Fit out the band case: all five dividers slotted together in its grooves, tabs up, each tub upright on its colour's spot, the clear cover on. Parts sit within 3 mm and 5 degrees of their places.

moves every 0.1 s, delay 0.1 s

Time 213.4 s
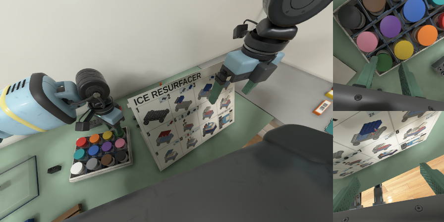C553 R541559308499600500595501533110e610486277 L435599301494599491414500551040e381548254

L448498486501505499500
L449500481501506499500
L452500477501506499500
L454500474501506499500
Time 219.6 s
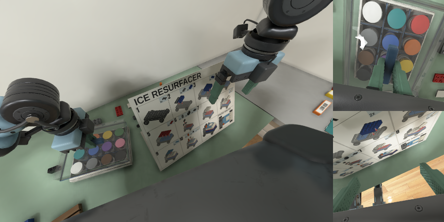C553 R541559308499600500595501533110e610486277 L431594285500600500472499596016e369545239

L500513500
L500515500
L500514500
L500511500
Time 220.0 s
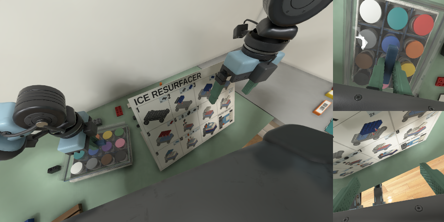C553 R541559308499600500595501533110e610486277 L431600285500600500472500596016e369548239

L500509499
L500508499
L500504500499501499500
hold
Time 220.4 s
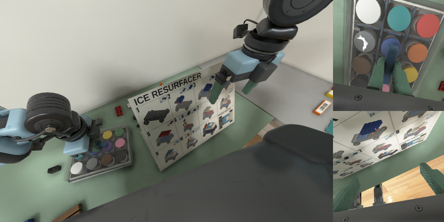C552 R541559308499600500595501533110e610486277 L431603285500600501472499596016e369550238

hold
L500500500500500500500
hold
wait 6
L500500500500500500513
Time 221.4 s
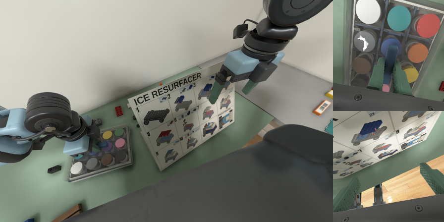C553 R541559308499600500595501533110e610486277 L431603285500600500472500596017e369550238

hold
hold
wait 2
L500497500
L500493500500500500531
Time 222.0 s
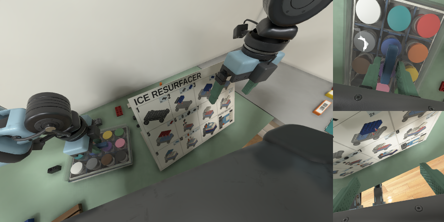C553 R541559308499600500595501533110e610486277 L431603285500600500472500596029e369550238

L499483499
L497471496
L492465490
L487464482
